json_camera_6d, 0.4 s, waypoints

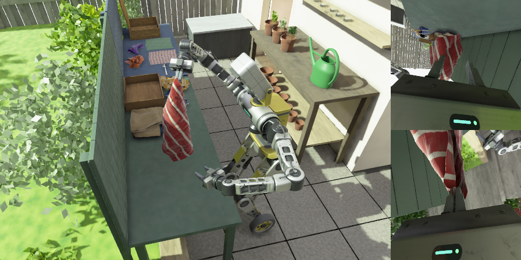R -89 -230 1374, -22 95 -21, 96 17 -23, 2. L 32 210 1399, -55 -22 80, -80 41 -44, 50. Base. Camera 2112, -3 -75 -66
{"right": {"position": [-0.089, -0.230, 1.374], "rotation": [0.181, 0.251, 0.951, 0.959, 0.168, -0.227], "gripper": 0.002}, "left": {"position": [0.032, 0.210, 1.399], "rotation": [0.237, 0.883, 0.406, -0.798, 0.415, -0.438], "gripper": 0.050}, "base": [0.000, 0.000, 0.000]}

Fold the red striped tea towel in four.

{"right": {"position": [-0.095, -0.228, 1.371], "rotation": [0.297, 0.280, 0.913, 0.875, 0.303, -0.378], "gripper": 0.000}, "left": {"position": [0.032, 0.211, 1.399], "rotation": [0.237, 0.883, 0.406, -0.798, 0.415, -0.438], "gripper": 0.050}, "base": [0.000, 0.000, 0.000]}
